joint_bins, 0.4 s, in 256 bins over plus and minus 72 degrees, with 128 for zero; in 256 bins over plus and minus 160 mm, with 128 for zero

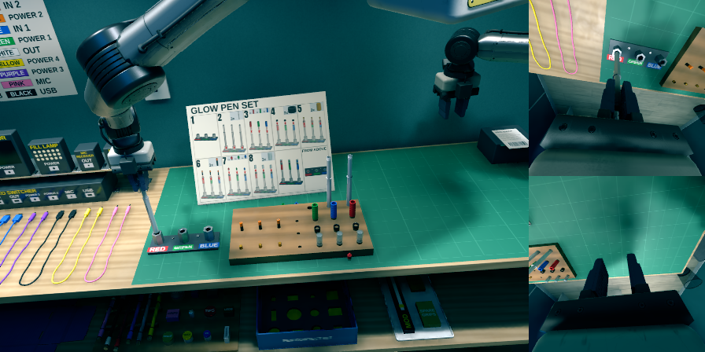R joints -25 32 -19 125 18 -89 55, 210 -260 249, 0 0 -100, -39 -92 0, 32. L joints 35 55 -68 62 74 -55 -21, 448 530 207, 0 0 -100, -46 -89 0, 10. Torso joints 703. Base. Camera -465 608 770, 75 -34 -56, -47 -88 -9

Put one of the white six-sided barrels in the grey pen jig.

128 128 128 128 128 128 128 88 127 126 128 124 128 129 126 21 128 128 128 128
